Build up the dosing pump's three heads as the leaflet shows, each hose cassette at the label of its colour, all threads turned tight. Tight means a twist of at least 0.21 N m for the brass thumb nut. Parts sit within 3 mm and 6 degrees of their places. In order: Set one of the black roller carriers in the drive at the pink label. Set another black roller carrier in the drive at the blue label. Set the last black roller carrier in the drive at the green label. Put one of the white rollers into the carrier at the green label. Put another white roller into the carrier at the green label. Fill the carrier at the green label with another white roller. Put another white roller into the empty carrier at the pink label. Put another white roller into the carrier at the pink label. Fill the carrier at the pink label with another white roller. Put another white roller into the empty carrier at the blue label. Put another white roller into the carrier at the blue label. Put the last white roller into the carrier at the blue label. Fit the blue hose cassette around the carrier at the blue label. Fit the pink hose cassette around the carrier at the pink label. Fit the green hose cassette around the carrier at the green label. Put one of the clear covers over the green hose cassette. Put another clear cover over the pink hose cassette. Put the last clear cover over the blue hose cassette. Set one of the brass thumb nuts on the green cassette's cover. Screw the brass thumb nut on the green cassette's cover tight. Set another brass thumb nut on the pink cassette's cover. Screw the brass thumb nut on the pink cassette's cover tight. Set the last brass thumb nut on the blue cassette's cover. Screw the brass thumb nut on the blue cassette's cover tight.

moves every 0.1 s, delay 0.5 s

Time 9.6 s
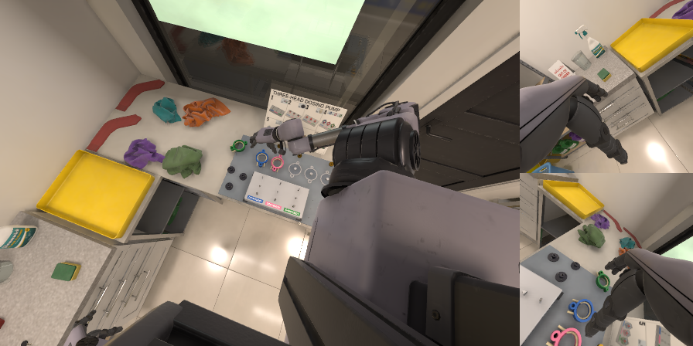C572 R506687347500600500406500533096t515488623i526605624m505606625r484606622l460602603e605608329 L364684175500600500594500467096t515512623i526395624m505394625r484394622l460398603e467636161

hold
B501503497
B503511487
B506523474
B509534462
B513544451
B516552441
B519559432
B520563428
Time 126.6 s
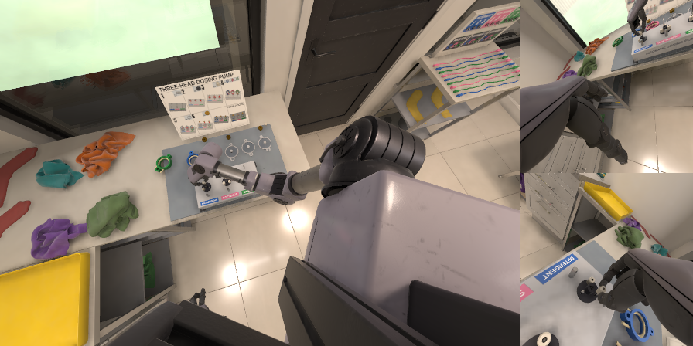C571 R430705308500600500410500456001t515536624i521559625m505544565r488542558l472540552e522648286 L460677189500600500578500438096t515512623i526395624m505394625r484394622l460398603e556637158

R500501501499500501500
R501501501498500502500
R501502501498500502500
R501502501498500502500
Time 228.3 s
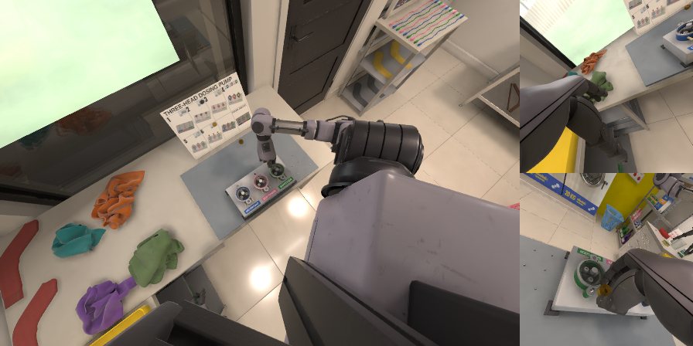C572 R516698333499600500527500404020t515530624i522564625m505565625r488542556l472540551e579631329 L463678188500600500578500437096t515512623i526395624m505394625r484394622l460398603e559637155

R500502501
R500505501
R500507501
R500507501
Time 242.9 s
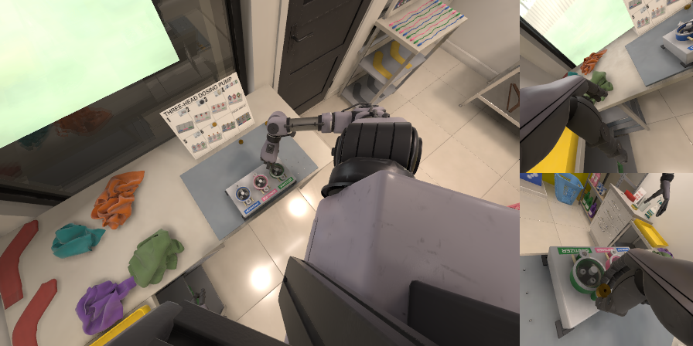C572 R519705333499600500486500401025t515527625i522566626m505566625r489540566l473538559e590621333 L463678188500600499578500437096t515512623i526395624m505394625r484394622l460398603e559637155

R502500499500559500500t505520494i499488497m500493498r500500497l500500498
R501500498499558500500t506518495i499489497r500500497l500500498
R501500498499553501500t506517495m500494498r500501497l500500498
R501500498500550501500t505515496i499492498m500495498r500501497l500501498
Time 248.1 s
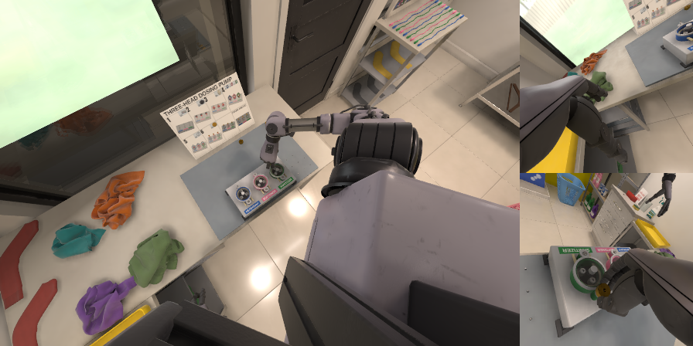C572 R519705333501600501466501406019t513529624i522564625m505562624r489541559l473538554e589622332 L463678188500600500577500437096t515512623i526395624m505394625r484394622l460398603e558637155

R500500498501547501500t503513497m500496499
R500500498501547501500
R500500498501552501500m500497499
R500500498501556500500t503512497i499493498
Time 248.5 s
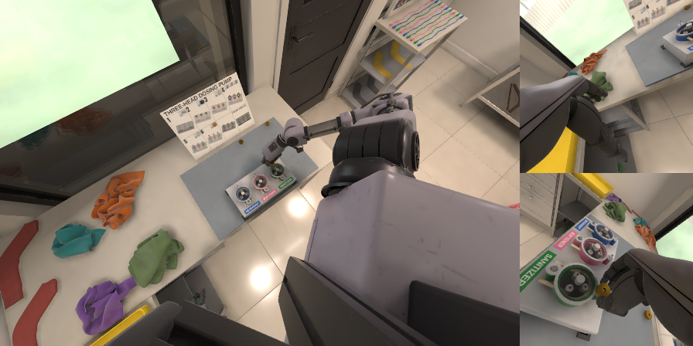C572 R519705333502600500409501458019t515529624i522565625m505562624r488542556l472539552e602609333 L463678188500600500578500437096t515512623i526395624m505394625r484394622l460398603e558637155

R499500498501559500500t503510497i499494498m500498499
R499500499501559500500t503508498
R498500499501559500500m500498500
R498500499501558500500t502506499i500495499m500499500
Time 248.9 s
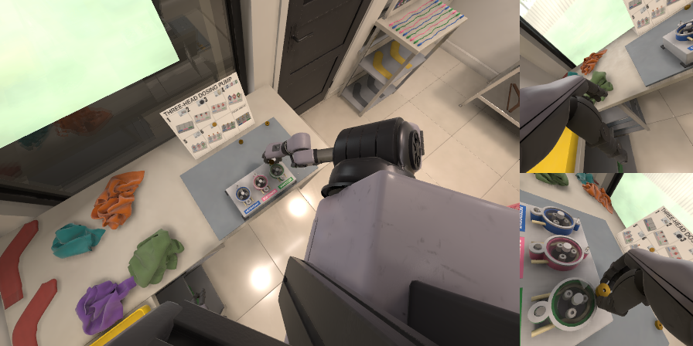C572 R519705333500600499403500523019t515529624i522564626m505562624r488543555l472540551e612618311 L463678188500600500578500437096t515512623i526395624m505394625r484394622l460398603e559637155

R498500499501559500500t501502500i500499500
R498500500500551500500t500501500i500501500m500501500
R498500500500513500500t500500499
R499500500500471499500t500500499i500501500m500501500
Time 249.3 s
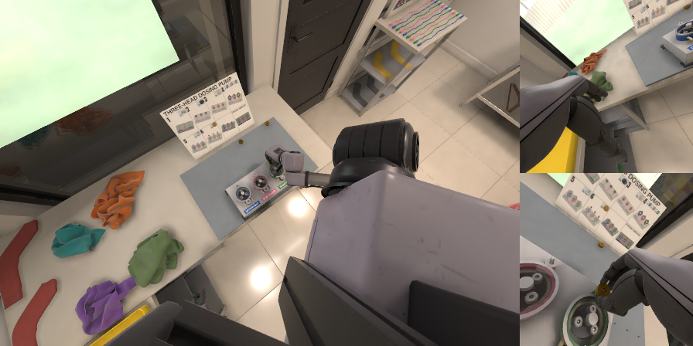C572 R519705333500600499451501587020t515529624i522565625m505562624r488543555l472540551e605632283 L463678188500600499578500437096t515512623i526395624m505394625r484394622l460398603e559637155

R502500500501448499500t501500500i500502500
R501500500500442500500t500497500i500503500m500502499
R499499500500442501500t500495500i501505500m500506500r500499503l500499502
R499499500500441501500t500496500i500504500m500507500r500499505l500499504
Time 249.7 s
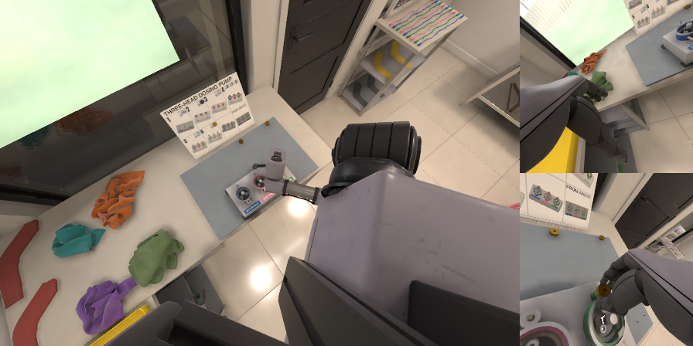C572 R519705333499600500522501598023t514527625i522566626m505564625r488543555l472540551e587644270 L463678188500600499578500437096t515512623i526395624m505394625r484394622l460398603e559637155

R500499500500441501500i500502500m500504501r500499505l500499504
R500499501499442501500m500501501r500499506l500499505
R499499501499446501500r500499505l500499504
R499499501499451500500r500499504l500499503
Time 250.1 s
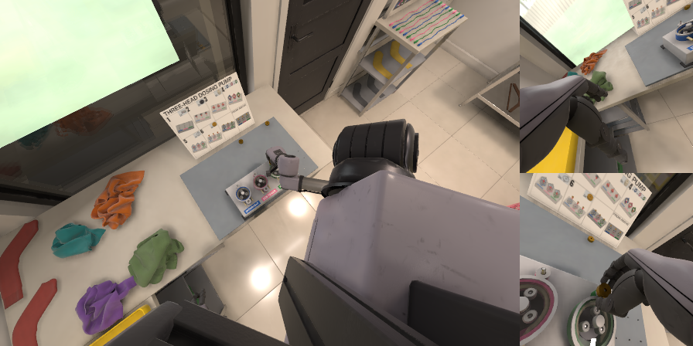C572 R519705332501600500453501588027t515526624i522568626m505566624r488543556l472540551e600636277 L463678188500600500577500437096t515512623i526395624m505394625r484394622l460398603e558637155

R500500500499454500500l500499502
R500500500499453500500
R500499501499453500500
R499499500499448499500
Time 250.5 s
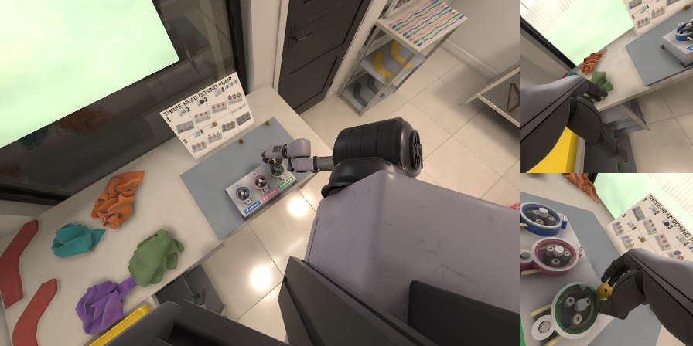C572 R519705332500600500403500524034t515522624i523571626m505571625r489541563l473538557e612622302 L463678188500600500577500437096t515512623i526395624m505394625r484394622l460398603e558637155

R499498499499444500500t500501500i500497500m500498500
R498498499499442500500t500504500i499494500m500495500
R499499499499442499500t500504500m500495500
R499499500499441499500t500504500i500495500m500495500
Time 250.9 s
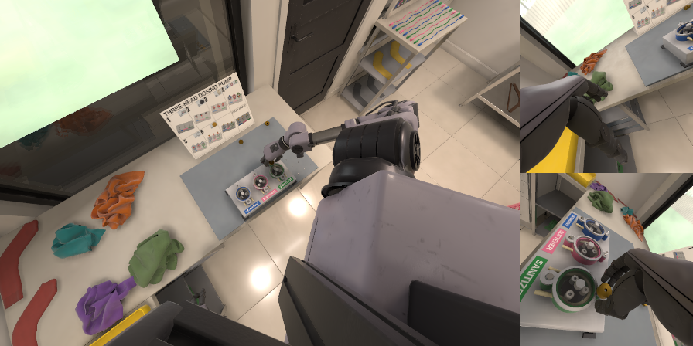C572 R519705333500600501409500458034t515522624i523571626m505571625r489540566l473537559e606611328 L463678188500600500578500437096t515512623i526395624m505394625r484394622l460398603e558637155

R499499500499449499500t500504500m500496500
R500499500499487499500i500497499m500498499
R501500500500530498500t501512497i499492498m500495498r500500498l500501498
R503500502500553498500t502522493i499489496m500492496r500500497l500500497
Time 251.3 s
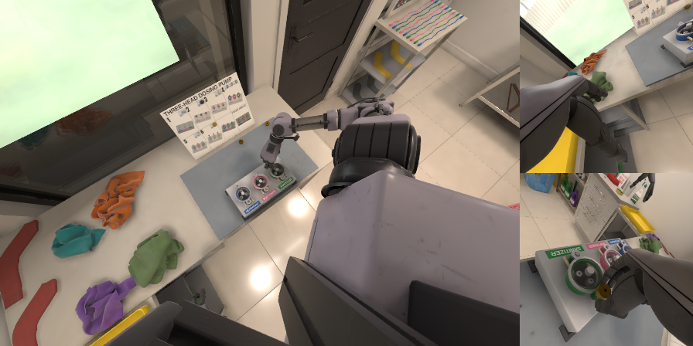C572 R519705333499600501466501406028t515525624i522567626m505568625r489540566l473537559e594616335 L463678188500600500578500437096t515512623i526395624m505394625r484394622l460398603e559637155

R501500500500558499500t503519494i499490497r500500497
R501500499500559500500t504517495i499489497m500493498r500500497l500500498
R501500499500559501500t504515495m500494498r500500497l500500498
R501500499500554501500t505514496i499490497r500500497l500500498
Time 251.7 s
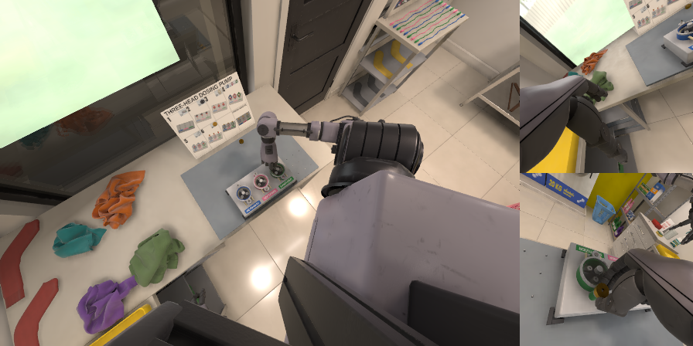C572 R518705332499600500506500400022t514526624i522564625m505563625r489540566l473537559e582630328 L463677188500600499578500437096t515512623i526395624m505394625r484394622l460398603e559637155

R501500499500550501500t504512497i499491498m500496499r500501497l500500498
R501499499500547501500t504511497i499492498r500501497l500501498
R500499498500547501500t503510498m500497499l500501498
R500500498500548501500t503509498i499493498m500497499r500501498l500501498
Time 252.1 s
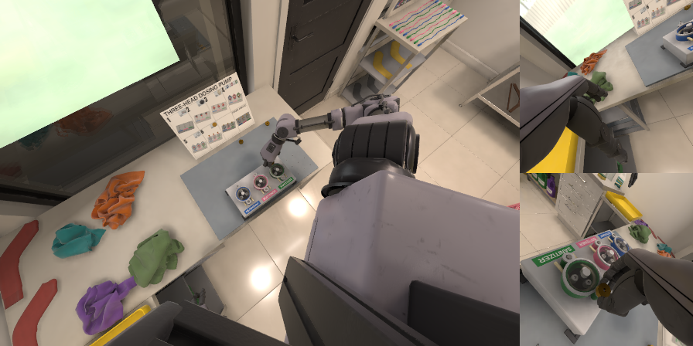C572 R519705333501600501431501427018t513529624i522564625m505561624r489540561l473538556e596613335 L463678188500600500577500437096t515512623i526395624m505394625r484394622l460398603e558637155

R500500498500552500500t503508498m500498499
R500500498501557500500t503507498i499494498r500501499l500501499
R499500498501558500500t503506499i500495499r500501500
R499500499501560500500m500498499r500500501l500501500
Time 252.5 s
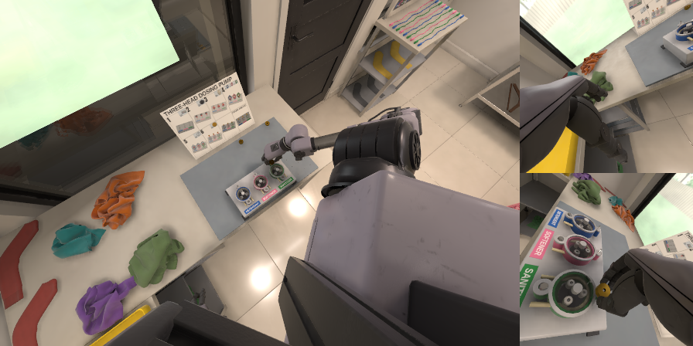C572 R519705333501600500401501490019t514529624i522564626m505562625r488541558l473538553e608612324 L463678188500600500578500437096t515512623i526395624m505394625r484394622l460398603e559637155

R499500499501559500500t503507499i499493498m500497499
R499500499501559500500
R499500499501559500500i499494498
R499500499500559499500t502505499i500496499m500498500
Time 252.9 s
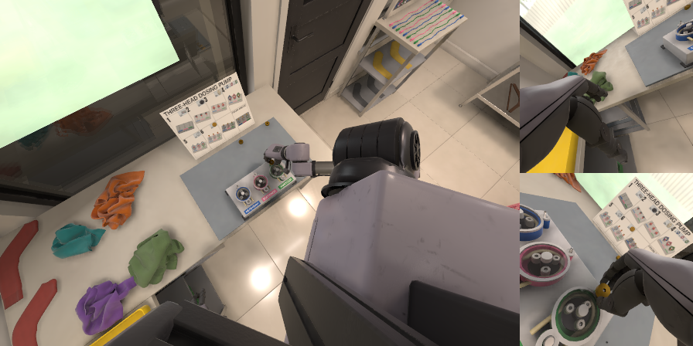C572 R519705333500600499420501560020t514528624i522564626m505562625r488542556l472539551e611625296 L463678188500600500578500437096t515512623i526395624m505394625r484394622l460398603e559637155

R498500499500559499500t501502500i500499500m500499500
R498500499500552499500t499500500i500501500m500501500
R498500500500513499500t500499500
R499500500500471499500i500501500m500501500
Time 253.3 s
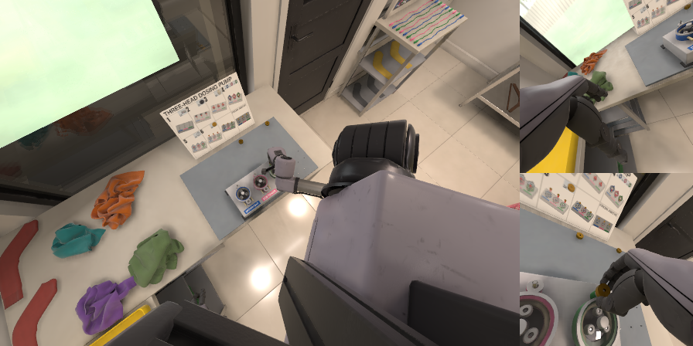C572 R519705333499600500491500600020t515528624i522564626m505562625r488542557l472540552e596639274 L463678188500600499578500437096t515512623i526395624m505394625r484394622l460398603e559637155

R501500499500448499500t501499500i500501500m500500499
R500499500500443500500t500497500i500503500m500502500
R499499501500442501500t500495500i501506500m500507500r500499503l500499502
R500499500500442501500t500497500i500505500m500507500r500499505l500499504
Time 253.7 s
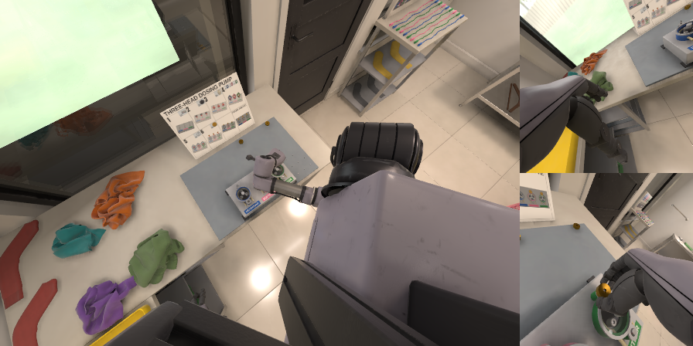C572 R519705333499600500560501580023t514527625i522565626m505564625r488542557l472540552e576648272 L463678188500600500578500437096t515512623i526395624m505394625r484394622l460398603e559637155

R501499500500442501500i500502499m500504500r500498506l501498505
R500500500500442501500r500499505l500499504
R500500500499441501500r500499504l500499504
R499499500499443501500
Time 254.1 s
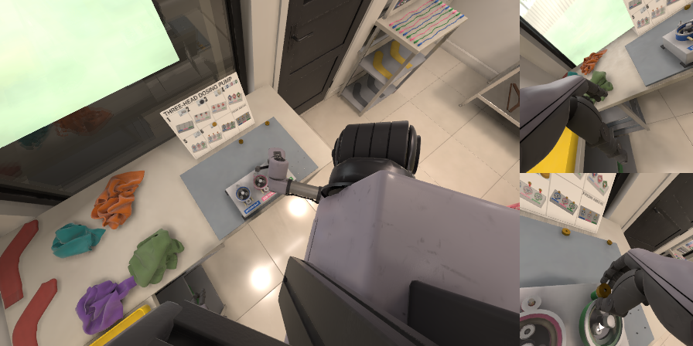C572 R519705333501600500491501600027t514525624i522568626m505566625r488542557l472540552e590642271 L463678188500600500577500437096t515512623i526395624m505394625r484394622l460398603e558637155

R499498501499447501500
R499499501499451501500
R500500501499453500500
R500500500499454499500
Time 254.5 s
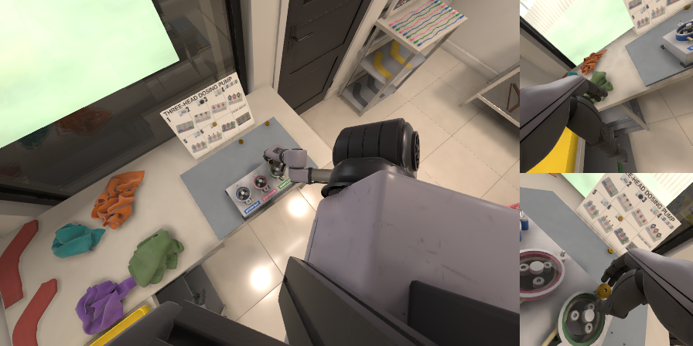C572 R519705332501600501420500560034t514523624i523571625m505571625r489540564l473538557e608630288 L463678188500600500577500437096t515512623i526395624m505394625r484394622l460398603e558637155

R500500500499453499500
R499499500499449500500
R499498499498444500500t501502500m500499500
R498498499498441499500t501505500i500496500m500496500
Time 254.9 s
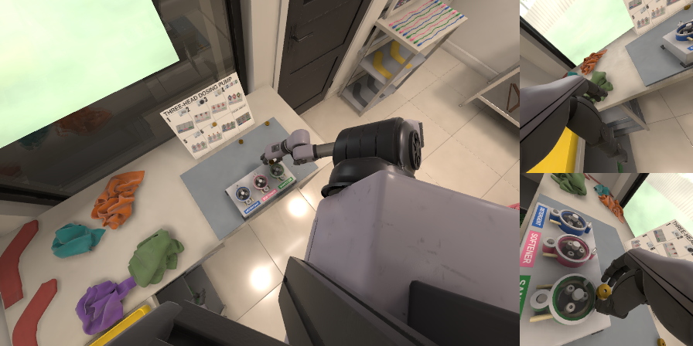C572 R519705332500600501400500490034t514523624i523571625m505571625r489540566l473537559e611616316 L463678188500600500577500437096t515512623i526395624m505394625r484394622l460398603e558637155

R499499499499441499500t500505500m500496500
R500499500499441499500t500505500i500496500m500495500
R500499500499446499500t499500500i500496500m500495500
R498499500499464498500i500496500
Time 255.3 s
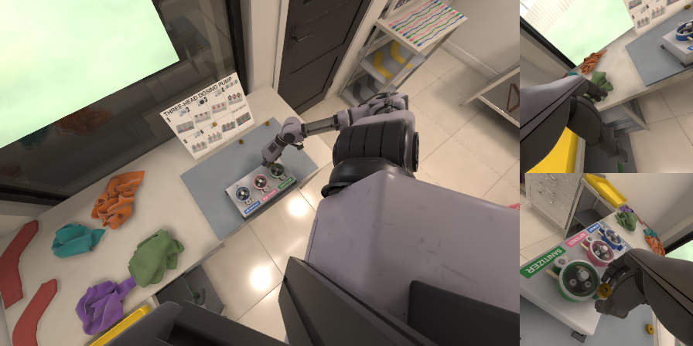C572 R519705333500600502430501428034t515523624i523571625m505571625r489540566l473537559e600610335 L463678188500600500578500437096t515512623i526395624m505394625r484394622l460398603e559637155

Rt500504499i500501500m500500499
Rt501513497i500498499m500497498r500501498l500500498
Rt502520494i500494498m500494497r500500497
R501499499500504500500t503522492i499491497m500492497r500500497l500500497
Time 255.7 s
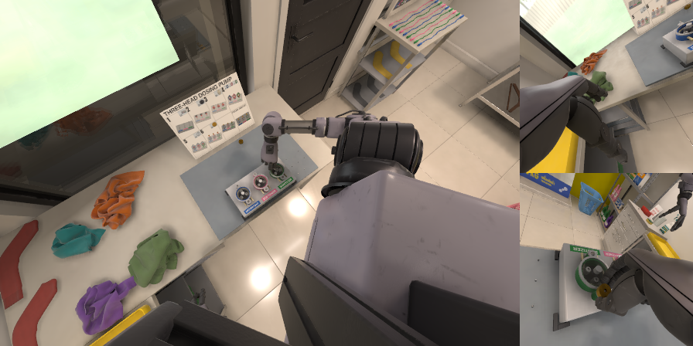C572 R519705333499600500506501400024t515527625i522567625m505566625r489540566l473537559e586626330 L463678188500600499578500437096t515512623i526395624m505394625r484394622l460398603e559637155

R501500499500523500500t503520493r500500497
R501500499500544500500i499491498r500500497l500500498
R501499499500555500500r500500497l500500498
R501499498500558500500t503519494m500494498r500501497l500500498
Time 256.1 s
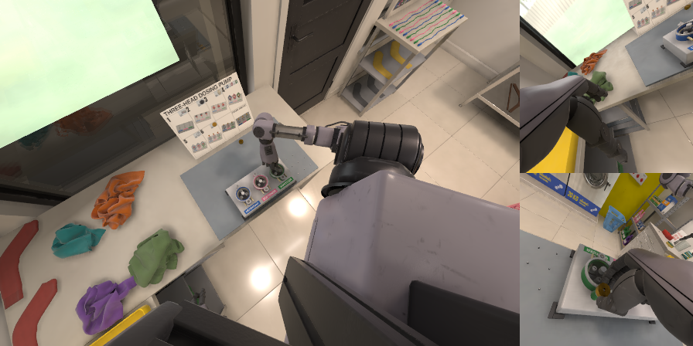C572 R519705333500600500527500404020t514529624i522566625m505563624r489540565l473538558e578634324 L463678188500600500578500437096t515512623i526395624m505394625r484394622l460398603e559637155

R501500498499559500500t503518495i499492498r500501497l500501498
R501500499499558501500t504517495i499493498m500495498l500501498
R501500499500554501500t504515495i500494498r500501498l500501498
R500500498500549501500t504514496m500496499l500501498
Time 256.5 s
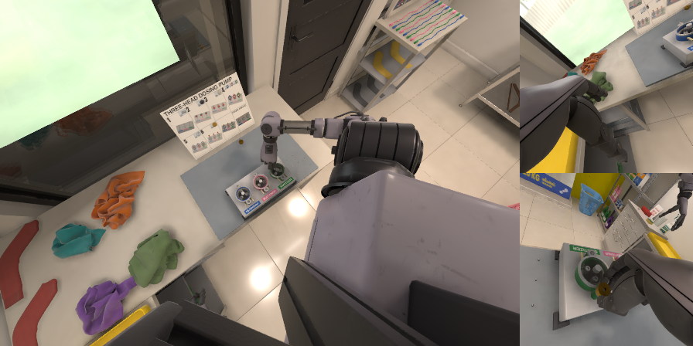C572 R519705333500600501486501401018t514530624i522565625m505562624r489540561l473538556e585627330 L463678188500600500577500437096t515512623i526395624m505394625r484394622l460398603e559637155

R499499497500548501500t503512497r500501499
R499499498500548501500t503514496r500501499l500501499
R499500498501549501500
R499500498501552501500
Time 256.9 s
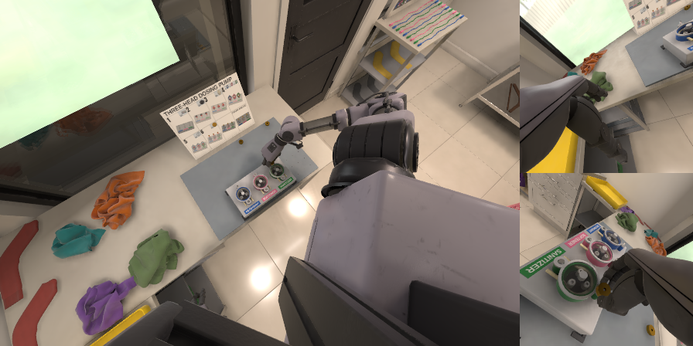C572 R519705333501600500418501442019t514530624i522565625m505563624r488541557l473538553e599610335 L463678188500600500577500437096t515512623i526395624m505394625r484394622l460398603e558637155

R499500498501556501500
R498500499501558500500
R498500499501559500500
R498499500501559500500
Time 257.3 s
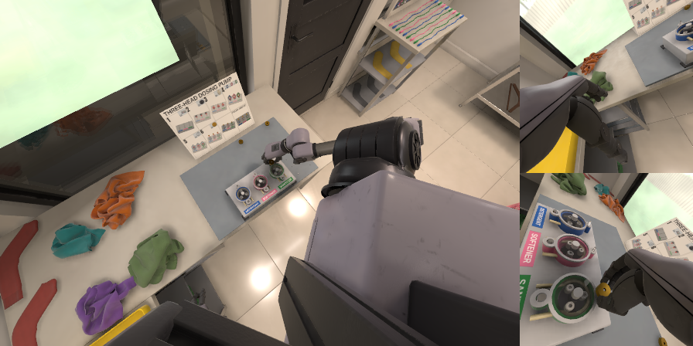C572 R519705333501600499400501507019t514530624i522565625m505562624r488543556l472540551e610615317 L463678188500600500578500437096t515512623i526395624m505394625r484394622l460398603e558637155

R498499500501559500500t503510497i500495499m500497499
R498500500501559500500t501504500i500498500m500499500
R498500500501552500500t499500500i500501500m500501500
R498499500501512500500t500500499
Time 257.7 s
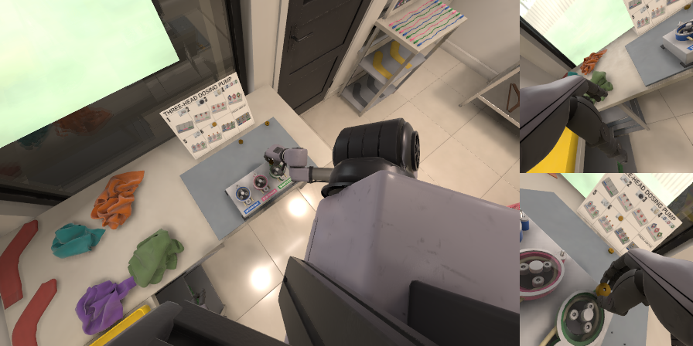C572 R519705333501600499434501575019t514530624i522565625m505563624r488543555l472540551e609629289 L463678188500600499578500437096t515512623i526395624m505394625r484394622l460398603e559637155

R499500500500470500500t501500500i500501500m500501500
R501500501500447499500t501500500i500502500
R500499501500443500500t500497500i500503500m500502500
R499499500500442501500t500496500i500504500m500504500
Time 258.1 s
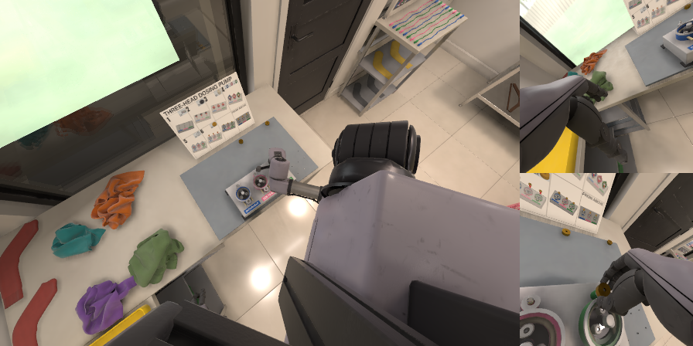C572 R519705332500600500511500599020t514529624i522566625m505563624r488543555l472540551e591642271 L463678188500600499578500437096t515512623i526395624m505394625r484394622l460398603e559637155

R500499500500442501500i500502500
R500499500499442501500t501497500m500503500r500499503l500499502
R500499500499443501500m500502500r500498506l500499504
R500499501499447501500t501499500r500497507l501498505
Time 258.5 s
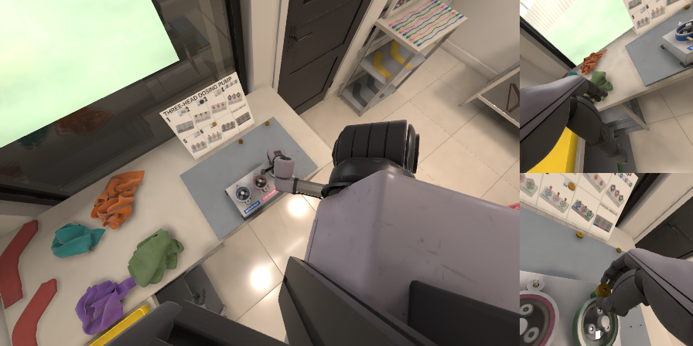C572 R519705333501600500471500596024t514527624i522568625m505565625r488543555l472540551e595639273 L463678188500600500577500437096t515512623i526395624m505394625r484394622l460398603e558637155

R500499501499450501500r500499506l500499505
R499500500499452500500m500501500r500500504l500499504
R499500500499454500500i500501500r500500503l500500503
R499499500499453499500
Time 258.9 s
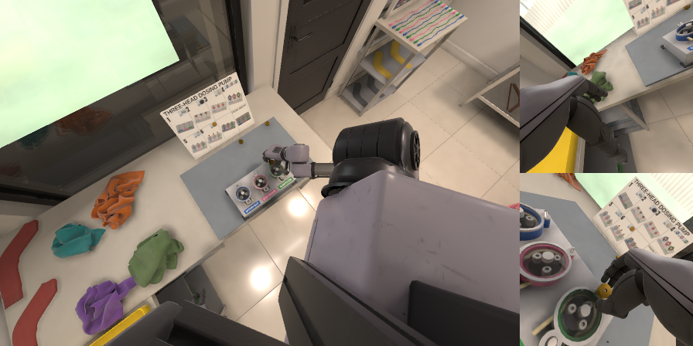C572 R519705332501600500410501543032t514523624i523570625m505569625r488542557l472539552e610626295 L463678188500600500577500437096t515512623i526395624m505394625r484394622l460398603e558637155

R499498500499448499500
R499498499499444500500t500502500
R499498499498441500500t500505500i500496500m500496500
R500499499498441500500t500505500
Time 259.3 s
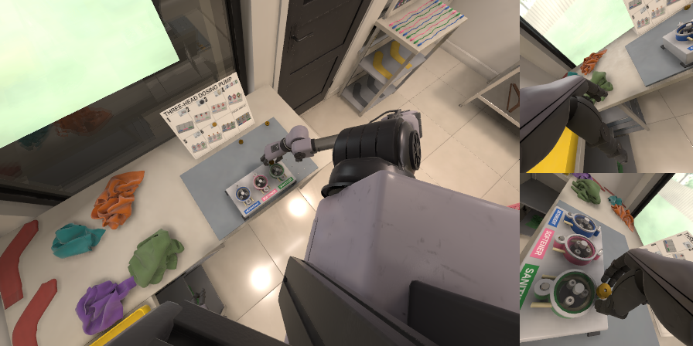C572 R519705332500600501403500474033t515522624i523570625m505570625r489540565l473538558e609613322 L463678188500600500578500437096t515512623i526395624m505394625r484394622l460398603e558637155

R499499500499442499500t500504500m500496500
R499499500500448499500t500499500i500497500m500496500
R499499499500488498500i500497501m500496501
R501500500499530498500i500496501m500496501
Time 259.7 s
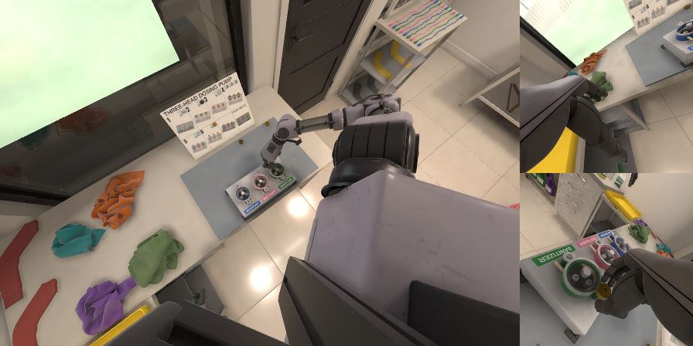C572 R519705333500600502447501415032t515524624i523571625m505571625r489540566l473538559e597613335 L463678188500600500578500437096t515512623i526395624m505394625r484394622l460398603e559637155

R503500502500552499500i500495500m500495500
R501499501500557500500i499493500m500494500
R499500500500558500500t500507499i500495499m500496498
R500500502500557500500t502519495i499491496m500491495r500500498l500500498
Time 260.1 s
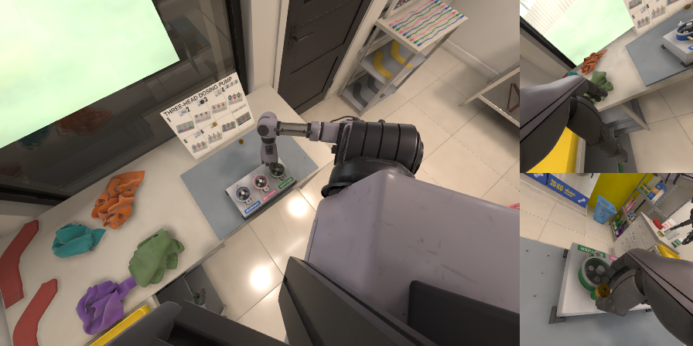C572 R518705332498600500517500402025t515526624i522566625m505565625r489540566l473538559e582630327 L463678187500600499578500437096t515512623i526395624m505394625r484394622l460398603e559637155

R500500502500554501500t503530489i499486494m500485492r500500497
R499500502500552501500t504530488i499483493m500482491r500500497l500500497
R499499501500549501500t503528489r500500497
R499499501501547501500t502525491i499484494m500484492r500500497l500500498
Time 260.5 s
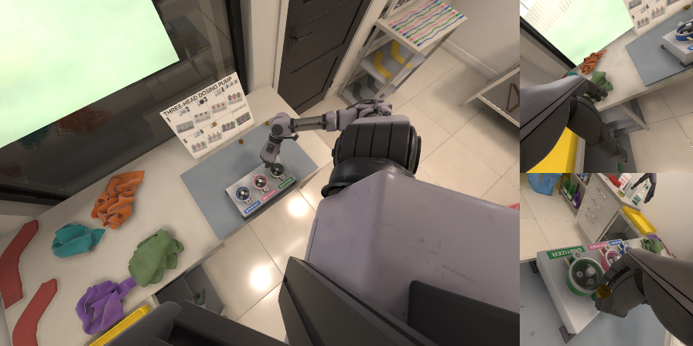C572 R519705332501600501448501414022t515525624i522562626m505562627r489540566l473538559e593617334 L463678187500600500577500437096t515512623i526395624m505394625r484394622l460398603e558637155

R500499501501547501500t502522492i499486495m500485493r500500497l500500498
R500499501501551500500t502520493i499488496m500487494r500500497l500500498
R500499502501551500500t503521493m500486494r500501497l500501498
R501499502502532500500t504524491i499486495m500484493l500501498
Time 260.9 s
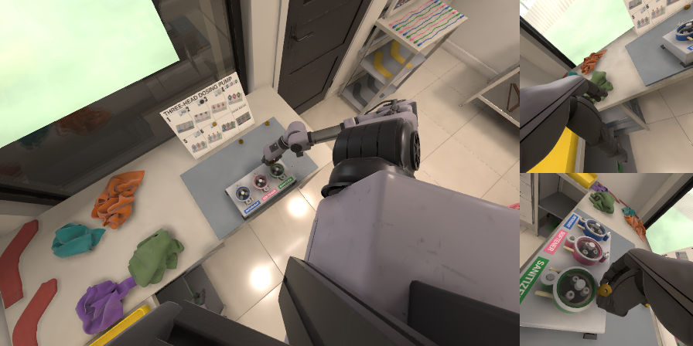C572 R519705332501600499404501473018t515529624i522562625m505563626r489540563l473538557e605611329 L463678187500600500578500437096t515512623i526395624m505394625r484394622l460398603e558637155

Rt506527490i499485495m500482492r500501498l500501498
Rt507529489i499485494m500481491r500501499l500501498
Rr500501499
Rr500502499l500501499
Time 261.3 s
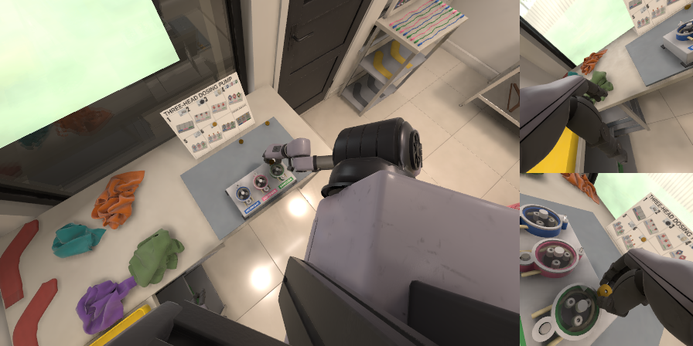C572 R519705332500600499409501542019t513529624i522561625m505564626r489540559l473538554e612622303 L463677187500600499578500437096t515512623i526395624m505394625r484394622l460398603e559637155

hold
R502499502500506499500
R502499502500526499500
R502499502500546499500
